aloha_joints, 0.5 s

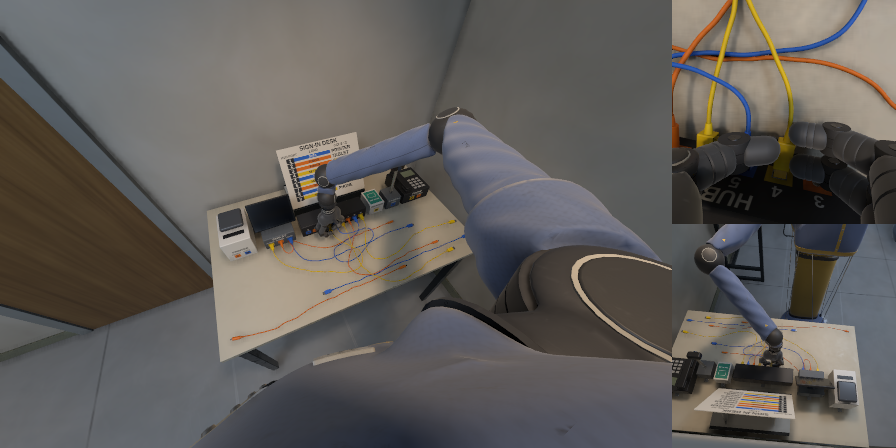R joints 77 36 -113 90 -60 -17 46, 746 -265 28, 6 -9 -99, -13 99 -9, 7, tips 0 -15 158, 15 13 160, -15 16 161. Torso joints 930. Base. Camera 127 -36 938, 56 -23 -79, -38 -92 0
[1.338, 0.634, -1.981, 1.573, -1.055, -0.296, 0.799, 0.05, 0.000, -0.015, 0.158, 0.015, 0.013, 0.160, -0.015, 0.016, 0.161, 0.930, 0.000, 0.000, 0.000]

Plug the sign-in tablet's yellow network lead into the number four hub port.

[1.339, 0.621, -1.975, 1.539, -1.055, -0.281, 0.780, 0.00, 0.000, 0.002, 0.147, 0.015, -0.001, 0.152, -0.015, -0.001, 0.151, 0.930, 0.000, 0.000, 0.000]
